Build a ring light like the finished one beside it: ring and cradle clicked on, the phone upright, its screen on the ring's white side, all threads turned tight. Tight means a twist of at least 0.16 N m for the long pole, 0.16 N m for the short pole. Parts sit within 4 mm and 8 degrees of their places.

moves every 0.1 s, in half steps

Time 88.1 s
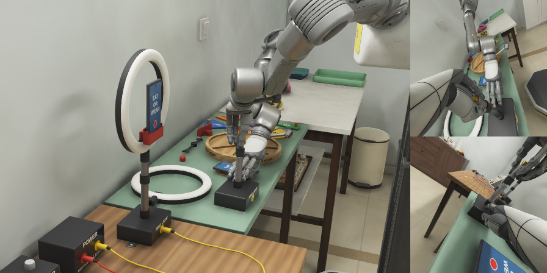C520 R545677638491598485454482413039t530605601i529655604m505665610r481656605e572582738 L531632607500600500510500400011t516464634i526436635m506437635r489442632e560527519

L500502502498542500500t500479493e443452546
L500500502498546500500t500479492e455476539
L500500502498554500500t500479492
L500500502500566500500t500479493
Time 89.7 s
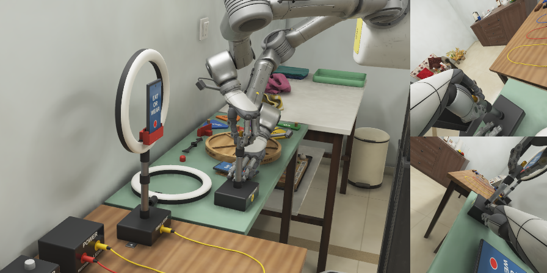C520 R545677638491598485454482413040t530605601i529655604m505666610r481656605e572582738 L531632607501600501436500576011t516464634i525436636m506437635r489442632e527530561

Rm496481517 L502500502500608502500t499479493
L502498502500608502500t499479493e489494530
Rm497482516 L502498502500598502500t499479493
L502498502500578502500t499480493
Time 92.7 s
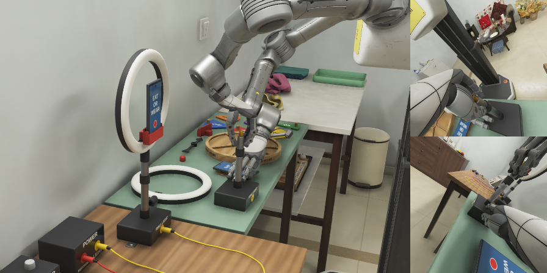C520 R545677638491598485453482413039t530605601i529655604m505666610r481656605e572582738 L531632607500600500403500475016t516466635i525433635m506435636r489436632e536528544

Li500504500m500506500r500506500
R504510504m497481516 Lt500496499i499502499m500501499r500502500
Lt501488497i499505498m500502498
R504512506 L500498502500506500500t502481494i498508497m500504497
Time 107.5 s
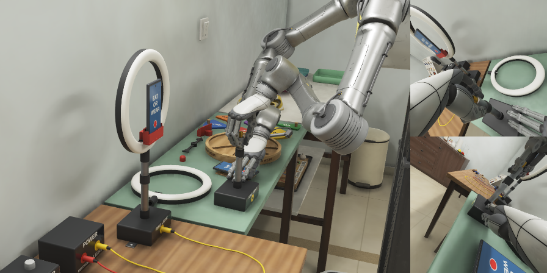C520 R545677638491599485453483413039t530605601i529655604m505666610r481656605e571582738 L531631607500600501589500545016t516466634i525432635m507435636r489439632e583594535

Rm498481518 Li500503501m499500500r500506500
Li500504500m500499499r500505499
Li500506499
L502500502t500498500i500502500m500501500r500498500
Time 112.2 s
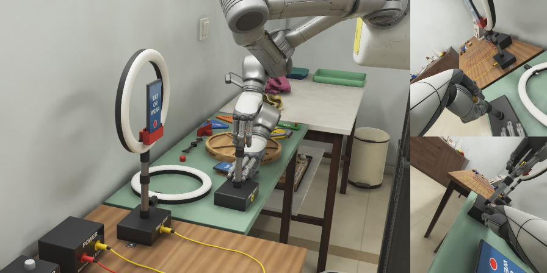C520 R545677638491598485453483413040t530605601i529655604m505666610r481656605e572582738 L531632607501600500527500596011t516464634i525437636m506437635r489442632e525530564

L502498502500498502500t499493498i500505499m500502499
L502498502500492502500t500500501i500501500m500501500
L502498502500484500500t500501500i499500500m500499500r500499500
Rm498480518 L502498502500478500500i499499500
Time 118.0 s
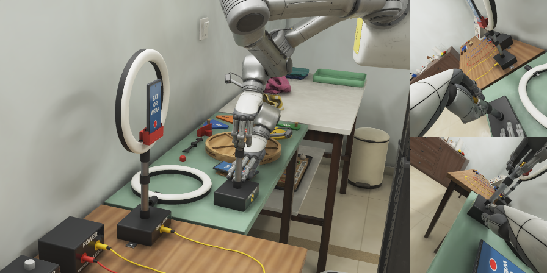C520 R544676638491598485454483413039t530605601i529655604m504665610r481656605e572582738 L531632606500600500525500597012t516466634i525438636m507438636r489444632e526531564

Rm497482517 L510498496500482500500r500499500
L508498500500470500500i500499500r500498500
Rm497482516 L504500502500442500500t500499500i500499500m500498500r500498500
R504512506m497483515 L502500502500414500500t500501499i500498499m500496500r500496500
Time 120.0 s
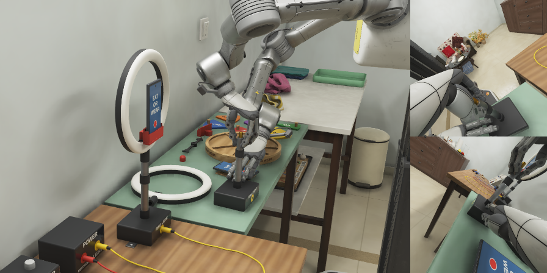C520 R544677638491598485453483413039t530605601i529655604m505666610r481656605e572582738 L532632606500600500407500537011t516467634i524441636m506440635r489445632e531532552

Rm497482516 L504498500500528500500t505458480i496523488m500513493e489498520
L504498502500532500500t506454476i501528485m500514492
L504498502500532500500t506453474i499529484
L504498500500530500500t506453475i496527486m499516492
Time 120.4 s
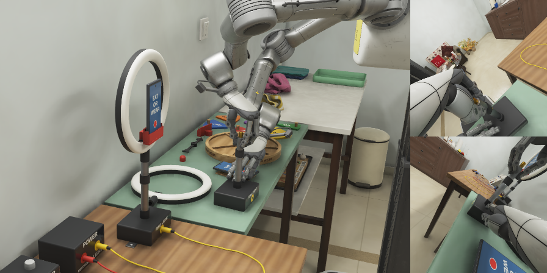C520 R544677638491598485453483413039t530605601i529655604m505666610r481656605e572582738 L532632606500600500415500553010t516467634i525441635m507440635r489445632e529532555

L504498498500530500500t506454475i495526486
L504498498498532500500t505454475
L502498498498532500500t506454475m497517491
L502498498500530502500t506453475
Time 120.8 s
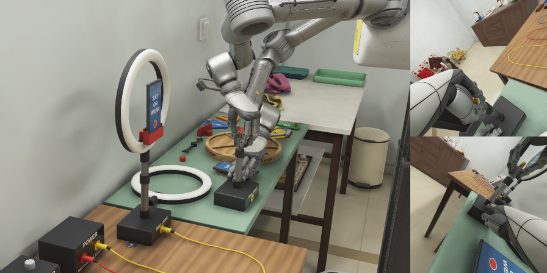C520 R544677638491599485454483413039t530605601i529655604m505666610r481656605e572582738 L532632606501600500430501571010t516467634i525441635m509439636r489445632e528532558

L502498498500530502500t506454475
L502498498500532502500t506454476
L502498498500532500500t506454475
L502498498500532500500t505454475e494494514
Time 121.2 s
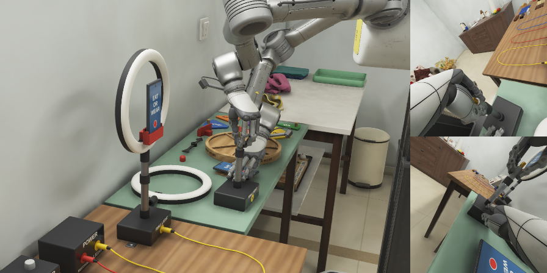C520 R545677638491599485454483413039t530605601i529655604m505666610r481656605e572582738 L531632606501600500445500584010t516467634i525441635m508439636r489445632e527532560

Rm496482517 L502498498500532500500t505454475
L504498498500532502500t505454475m498518490
L504498498500532502500t505454476i495525487
R504512504 L506498498500522500500t505455476i495524487
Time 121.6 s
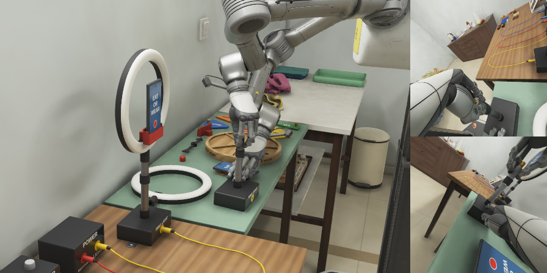C520 R545677638491598485454483413040t530605601i529655604m505666610r481656605e572582738 L531632606500600500463500593007t516465633i525444634m502440635r489446632e527532561

Rm496482516 Lt505456476i495522488
Lt504457477i495520489
Lt504457477m504518490
Rm496481517 L502498500500500500500t504457477
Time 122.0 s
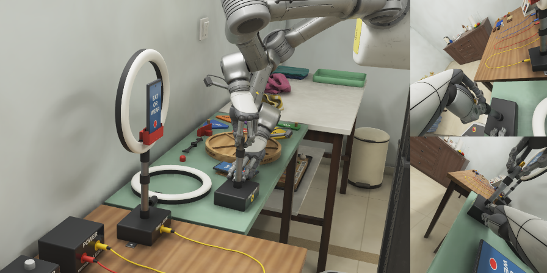C520 R545677638491598485454482413040t530605601i529655604m505666610r481656605e572582738 L531632606500600500467500594006t516464633i526446634m502439635r489446631e526532562

Lt503457477m503519489
Lt503457477
Lt503457477
L502498500500500500500t503457477
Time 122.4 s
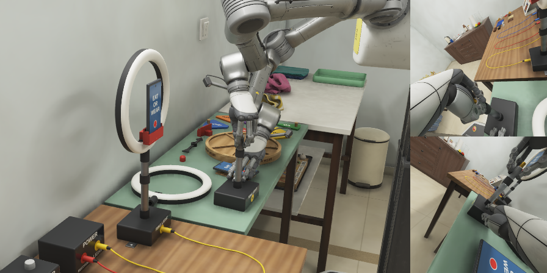C520 R545677638491598485454483413039t530605601i529655604m505666610r481656605e572582738 L530632606501600500466500594006t516464633i526445634m504438636r489446632e526532562

Lt503457477m501521488
Lt502458477
Lt502458477
L502498500500500500500t502458477
Lt502458478
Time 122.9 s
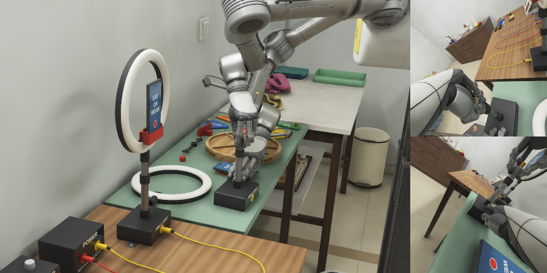C520 R545677638491598485454483413039t530605601i529655604m505666610r481656605e572582738 L530632606501600500465501594006t516464633i526445634m504438636r489446632e526532562

Lt502458478m501522488
Lt502458478
Lt501458478
Lt500475490i496511495m500513494
L506498496500506502500t500498500i499501500m499502500
L510496496500508502500t500501500i500499500m499500500
L510498496500508502500m501499500r500499500
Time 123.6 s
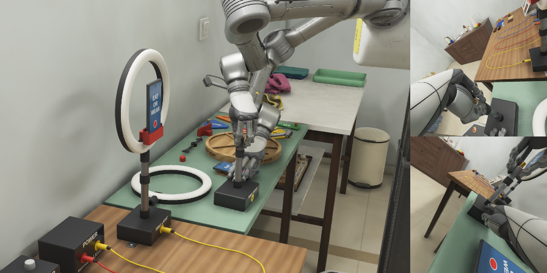C520 R545677638491598485454482413039t530605601i529655604m505666610r481656605e572582738 L530632606501600500467501594010t516467634i526445634m504437636r489446632e526532562

R504512506 Lt500499499r500498500
Li500499500m500498500r500498500
L506498500500502500500t500501499i500496500m499495500r500495500
Lt500503500i501487500m500493500r500490500
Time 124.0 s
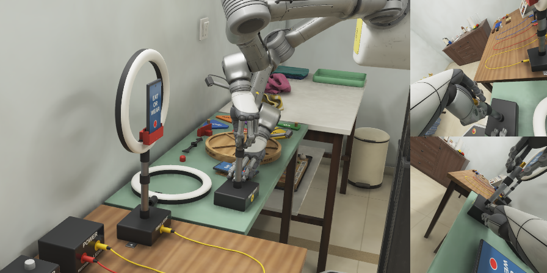C520 R545677638491598485454482413039t530605601i529655604m505666610r481656605e572582738 L531632606500600500469500595016t515470634i526441635m504435636r489443631e526532562

Lt499506500i500481500m501491500r500489499
Lt499507500i499485500m502492499r500486500
Lt499504500i498494500r500488500
Lt500500501i499500501
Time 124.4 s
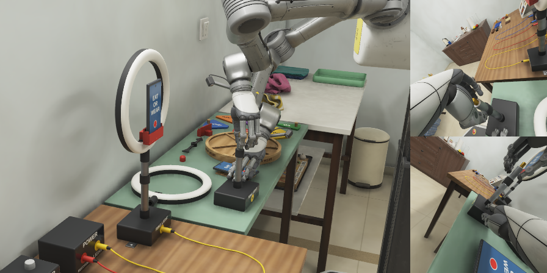C520 R545677638491598485454483413039t530605601i529655604m504666610r481656605e572582738 L531632605500600500470500595036t514477634i525424635m506425635r489427631e526532562

L500500500500498500500t501495501i499502501m501502500r500501500
L500498500500492500500t501495500i500503500r500503500
L502498502500484500500t501487497i499505499m500504499r500502500
L504498504500478500500t500499500i500501500m500501500
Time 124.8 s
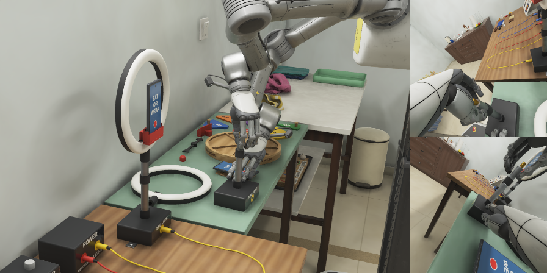C520 R545677638491598485454483413039t530605601i529655604m504666610r481656605e572582738 L531632606500600500464500593027t515471634i525427635m507427635r489427631e527532561

L504500504500458500500t500493499i500502500m500501500r500502500
Rm496480517 L502500500500426500500t501484496i499507498m500504499r500504500
L500500500500412500500t503472490i499515495m500508497r500505500
L500498498500424500500t505460481i498520492m499511496
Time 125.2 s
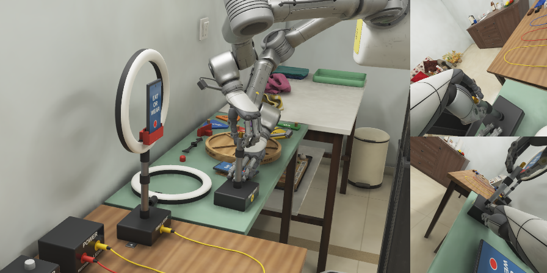C520 R545677638491598485454483413039t530605601i529655604m504666610r481656605e572582738 L531632607500600500427500569016t516465633i524435633m506432634r489430631e528532558

L502498496500450498500t505459478i498517493m499509496
L506498494500476498500t505459478i497520492m500508497r500501500
Rm496481517 Lt505459478i497521491m500508497r500503500
Lt505459478i498522491m500509498
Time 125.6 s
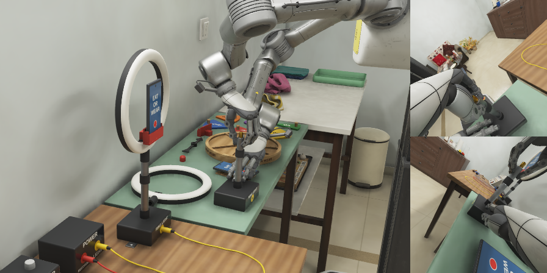C520 R544677638491598485454483413039t530605601i529655604m505666610r481656605e572582738 L531632607500600500414500551011t516463633i523435633m506436632r489433631e530532555

Lt505458477
Lt505458477m500508497r500501500
Lt505458476
Lt505458477
Lt505458477
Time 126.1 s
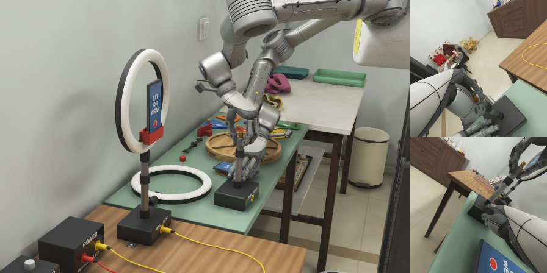C520 R545677638491598485454483413040t530605601i529655604m505666610r481656605e572582738 L531632607500600500413500550010t516463633i527437633m506437633r489435631e530532555

Rm497480518 L504498494500508500500t505458477m500508496e496494508
L506500494500522500500t505458476
L506500494500532500500t505458476
L506498494498532500500t505458476i495521490
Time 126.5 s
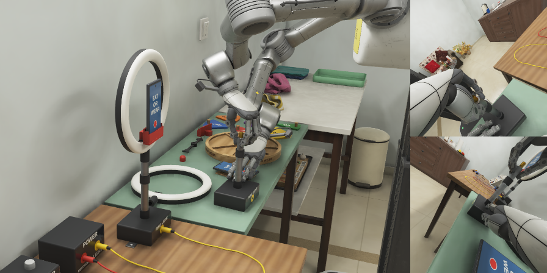C520 R545677638491598485454483413040t530605601i529655604m505666610r481656605e572582738 L531632607500600501420500560009t517462633i527437633m506437633r489435631e529532556

L506500494498530500500t505459477
Rm496480518 L506500494498530500500t505459477
L506498494500532500500t505460477
L504498492500532500500t505460478i494521490
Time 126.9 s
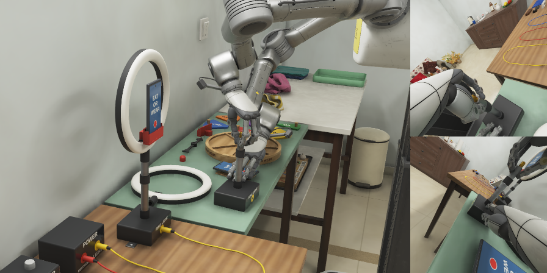C520 R545677638491598485454482413040t530605601i529655604m505666609r481656605e572582738 L531632607501600501436500577008t517461632i528437633m505437633r489435631e528532559

L504500492500532500500t505461478i494522490m501509496
L504500492498530502500t505461478
Rm495480518 L504498492498530502500t505461478i495523489
L504500492498532500500t505461478
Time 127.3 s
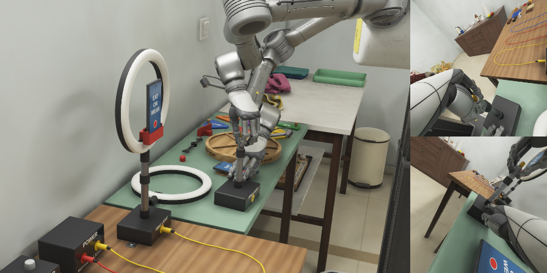C520 R545677638491598485454482413039t530605601i529655604m506666610r481656605e572582738 L531632607501600500452500588009t517461632i520433634m503438633r489436631e527532560

L504500492500532500500t505462479
L504498492500532502500t504461479
Rm494480517 L504498492498526502500t504461479m503506496
Lt504461479i504528488
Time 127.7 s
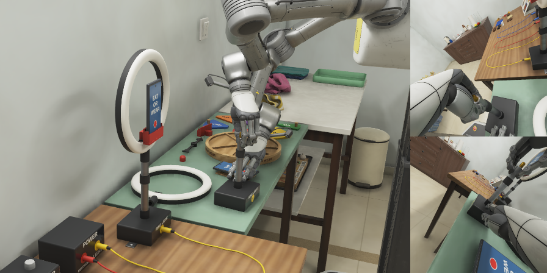C520 R545677638491598485454482413039t530605601i529655604m505665610r481656605e572582738 L532632607501600500468500595009t517461632i518432634m504439633r489436631e527533562

Lt503461479
Lt503462479i502529487m501505497
Lt503461479m500504498
L500500498500500500500t503461479
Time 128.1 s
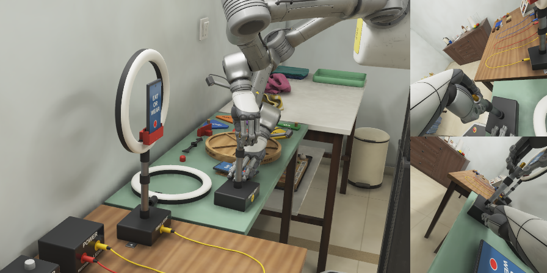C520 R545676638491598485454482413039t530605601i529655604m505665610r481656605e572582738 L532632607501600500468500595009t517461633i521432635m506440632r489435631e526533562

Lt503461479i500528487
Lt502461479
Lt502461479
L500500500500500500500t502461479
Rm495481517 Lt502462479
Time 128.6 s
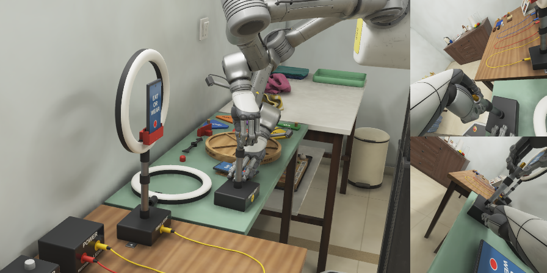C520 R545677638491598485454482413039t530605601i529655604m505665610r481656605e572582738 L532632607501600500467500594009t517461632i523432635m506439633r489435631e526533562

Lt502462479i498529486
Lt502462479
L500500500500500500500t501462479
Lt502459478i495532485m500507497r500503500
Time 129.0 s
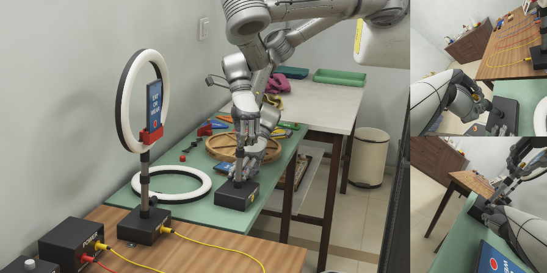C520 R545677638491598485454482413039t530605601i529655604m504666610r481656605e572582738 L532632608501600500466500594008t517461632i526433635m506439632r489435631e526533563

Lt502459479r500504500
Lt502460479
Lt501467484i496527488m500506497r500501500
L500500494500506500500t500487495i498511497m500502499r500499500
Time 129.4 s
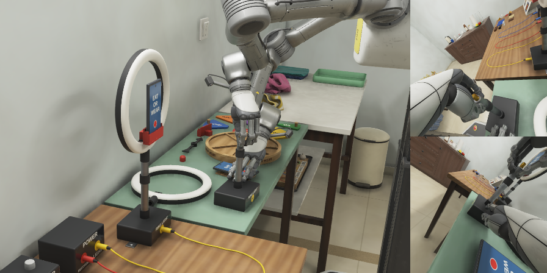C520 R545677638491598485454482413039t530605601i529655604m504666610r481656605e572582738 L532632608501600500466500594008t517460633i524432635m506440633r489439631e526533563

L500500488500510502500t500500499i501500500m500500499r500498500
L500500490500508502500t500500499i502500500m500499500r500498500
Rm496481517 L500500492t500499499i501499500m500498500r500498500
L500500494500504500500i501498500m500498500r500498500
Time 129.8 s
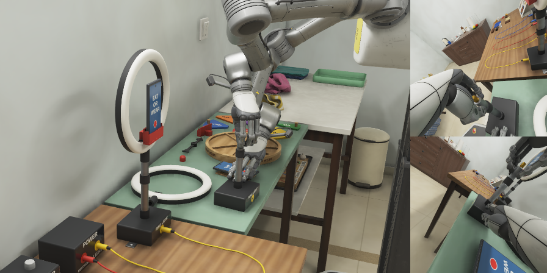C520 R545677638491598485454483413039t530605601i529655604m504666610r481656605e572582738 L532632607500600500470500595014t516466633i525432635m506439632r489437631e527533562

Lt500498499i501497500m500496500r500496500
Lt500503499i500493500m501491501r500492500
Lt499507500i500491500m501489502r500489500
Lt499508501i499494500m501491502
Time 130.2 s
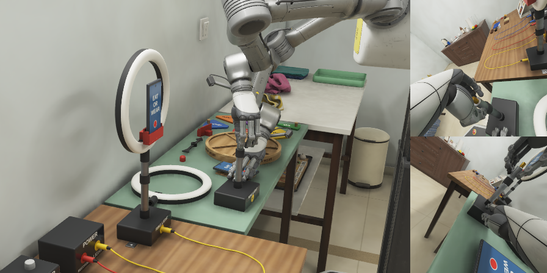C520 R545677638491598485454482413039t530605601i529655604m505666610r481656605e572582738 L532632606500600500471500596027t515470633i525425635m506430634r489428631e527533561

Li500498500
R502510506 L500498502t500502501i500501500m500498501
R502488506 L500494502t500499500i500502500
R502464508 L502488502
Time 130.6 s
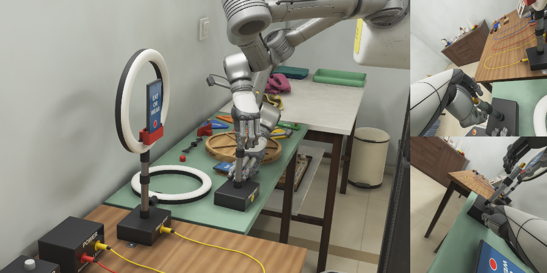C520 R545675638491599485454483413038t530605601i529655604m504663613r481656605e571581738 L532632606500600500471500596035t514475634i525424635m507425635r489424631e527532561

R511444526 L502482502t500499500m500499500
R523434551m498490507 L504478502
R528440577m501507494 L504476504
R530456593502504498500m503515487 L504476502
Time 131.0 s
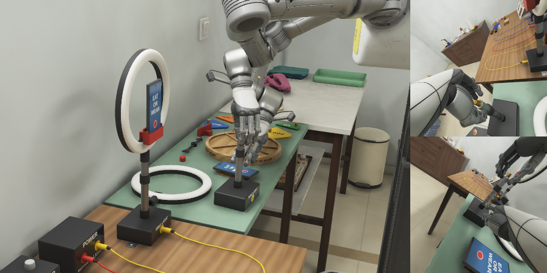C520 R548664648493599489452487413031t530605601i529655604m501649625r481656605e571573750 L531628606500600500471500596034t514474634i525424635m507424635r489424631e527530561

R527468601502506498500m504514488 L504478502
R527472603500506498500m503509491 L502478500
R525474603500506498500 L502478500
R525476603502506498500 L502478500
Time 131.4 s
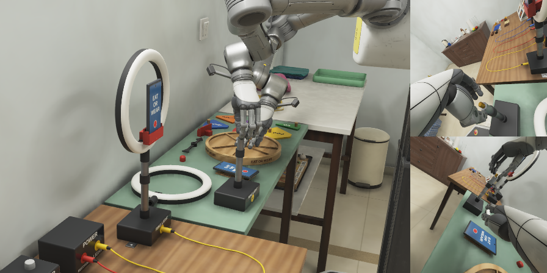C520 R553658669493599489449487415039t530605601i529655604m505665611r481656605e580566769 L532623606500600500471500596034t514474634i525425635m507424635r489424631e527527560

R525476603502506500500m500501499 L502478500
R525474603500506500500 L502478500
R525476603 L504478500
R523476601500504498500 L502478500
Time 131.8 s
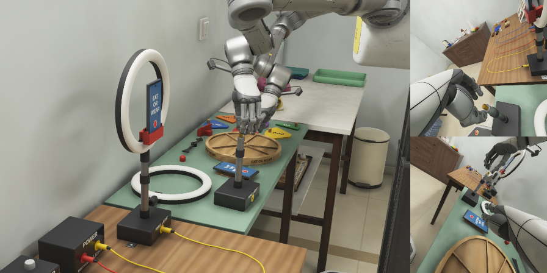C520 R558653690492599490445487417039t530605601i529655604m505666610r481656605e591555785 L532619606500600500471500596034t514474634i525425635m507424635r489424631e527524559

R521476601502506498500 L500478500
R521476601502506498500 L502478500
R523476601502506500500 L504478500
R525478601500506500500 L502478500500502500500
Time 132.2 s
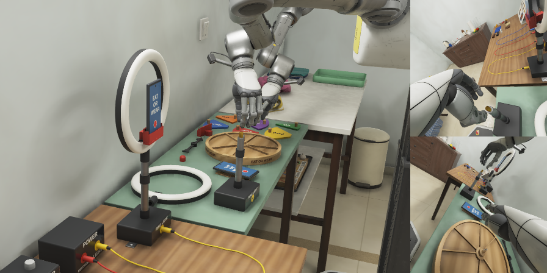C520 R562648711492599490442488420039t530605601i529655604m505666610r481656605e602541795 L532614606500600500471500596034t514474634i525425635m507424635r489424631e528521558

R525478601500506498500 L502476498
R523478601502506498500 L502478498
R521476601502506498500 L500478496
R521478599502506500500 L500480496500502500500
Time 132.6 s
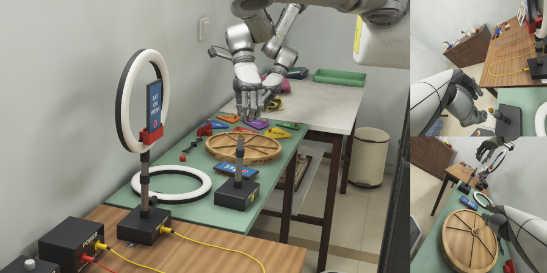C520 R567643733492599491439488422039t530605601i529655604m505666610r481656605e611527801 L531610606500600500472500596034t514474634i525425635m507424635r489424631e529517557

R520478591 L502484496500504500500
R520480581500504498500 L502492498500506500500
R514484562
R511490546502504498500 L500500496500504500500
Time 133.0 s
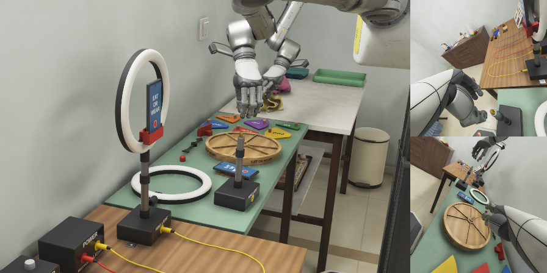C520 R571639750492599490436487424039t530605601i529655604m505666610r481656605e617516803 L531608606500600500475500597034t514474634i525425635m507424635r489424631e529516557

R505494524
L502500496
R502498498
R502500498
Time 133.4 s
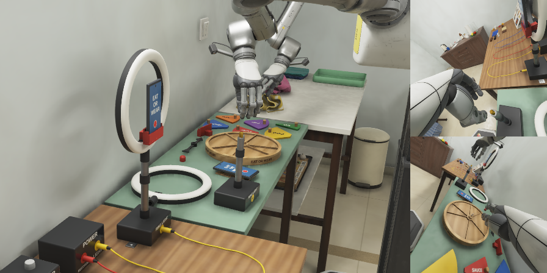C520 R571638753492599491435488425039t530605601i529655604m505666610r481656605e618514803 L531608606500600500476500597034t514474634i525425635m507424635r489424631e529516556

hold
hold
R502500496
R502500494 L502500496
hold
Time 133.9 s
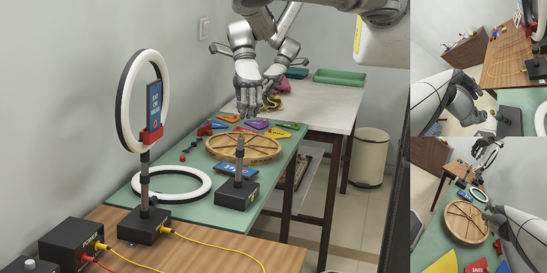C520 R571639753492599492435489425039t530605601i529655604m505666610r481656605e618515803 L531608605500600500476500597034t514474634i525425635m507424635r489424631e529516556

hold
L502498496
hold
Rt500498502i500499502
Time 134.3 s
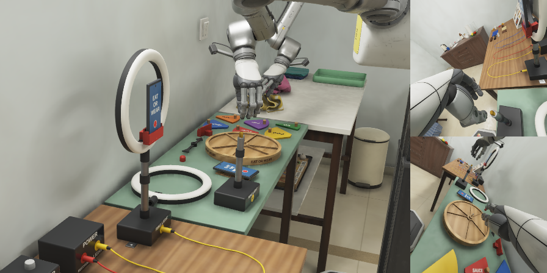C520 R571639753492599492435489425039t530605601i529655605m505666610r481656605e618515803 L531608605500600500476500597034t514474634i525425635m507424635r489424631e529516556

Rt495481518i499491511m500494506r501498502
Rt488446533i498481518m501478517r503489510
Rt482411531i497465525m501461522r505483515
Rt484411515i498474517m501461516r506468520
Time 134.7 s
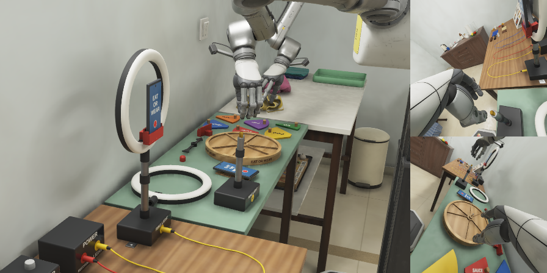C520 R571639753492599492435489425077t516536637i526625630m506634631r485642618e618515803 L531608605500600500476500597034t514474634i525425635m507424635r489424631e529516556

Ri498481509m501474508r505477513
Rt495469495m501486503r503478509
Rm500493501r501488504
Ri500498501
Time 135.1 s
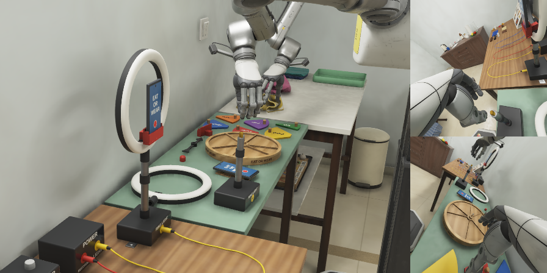C520 R571639753492599492435489425104t509492634i525613634m507614636r489616631e618515803 L531608605500600500476500597034t514474634i525425635m507424635r489424631e529516556

B500501503
B501506511
B501514524
B502522539
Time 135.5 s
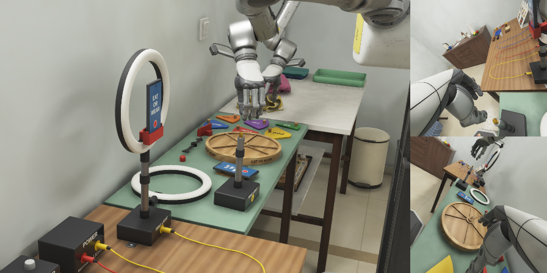C520 R566639747492599491439488422104t509490633i525612635m506613635r489613631e612515799 L533608597500600499472501596034t514474634i525425635m507424635r489424631e531516550

B502528552
B503533561
L502500496 B503538569
B503541575
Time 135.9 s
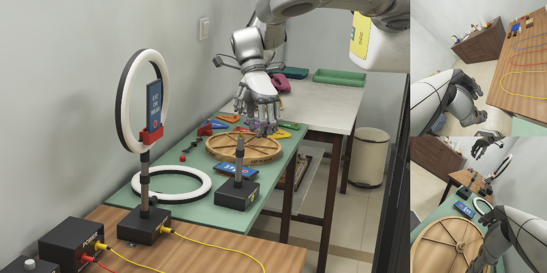C520 R545639714494599490454489412104t509490633i525612635m506613635r489613631e583515777 L539608561501600500455500589034t514474634i525425635m507424635r489424631e546516517

B502543578
B502543579
B502541575
B503538570
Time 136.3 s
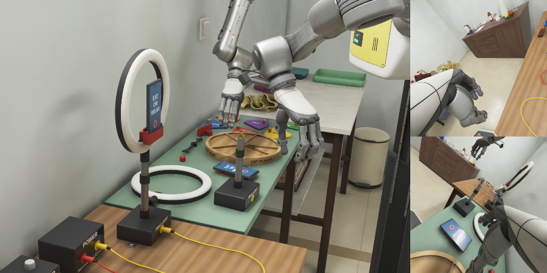C520 R528638672497599489475489404104t509490633i525612635m506613635r489613631e551515742 L557608521500600500436500577034t514474634i525425635m507424635r489424631e573516480

B503533562
B502528552
B501521540
B501514526
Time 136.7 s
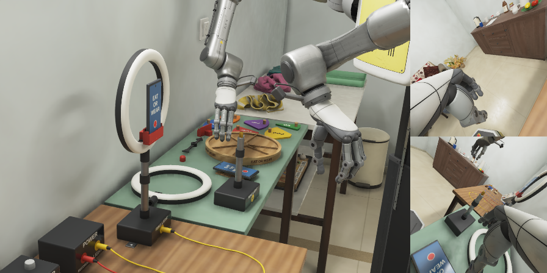C520 R523638644498599489488489401104t509490633i525612635m506613635r489613631e535515714 L573608499500600501426500567034t514474634i525425635m507424635r489424631e596516459

B501506512
hold
hold
R500500502
